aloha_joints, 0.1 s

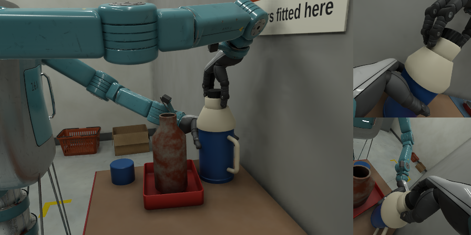R joints 94 23 -78 49 115 -83 -72, 591 -136 220, 1 0 -100, -12 99 0, 51, tips 15 14 125, 21 81 126, 4 79 125. L joints 59 9 -79 66 -14 -12 148, 593 -134 100, 9 -94 -34, -100 -10 0, 94, tips 15 11 123, 21 -102 126, 4 -95 126. Torso joints 307. Base. Camera 299 -812 379, 25 93 -27, 96 -27 -4
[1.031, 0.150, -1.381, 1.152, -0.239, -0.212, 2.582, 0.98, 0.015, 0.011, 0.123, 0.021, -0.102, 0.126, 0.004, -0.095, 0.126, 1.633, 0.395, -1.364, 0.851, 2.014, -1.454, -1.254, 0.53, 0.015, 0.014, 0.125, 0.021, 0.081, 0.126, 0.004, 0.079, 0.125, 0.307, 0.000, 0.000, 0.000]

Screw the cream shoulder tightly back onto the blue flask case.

[1.027, 0.148, -1.378, 1.149, -0.242, -0.210, 2.582, 0.82, 0.014, -0.027, 0.125, 0.020, -0.077, 0.128, 0.004, -0.079, 0.126, 1.623, 0.470, -1.370, 0.999, 1.976, -1.340, -1.056, 0.37, 0.019, 0.054, 0.112, 0.020, 0.054, 0.119, 0.004, 0.064, 0.121, 0.307, 0.000, 0.000, 0.000]
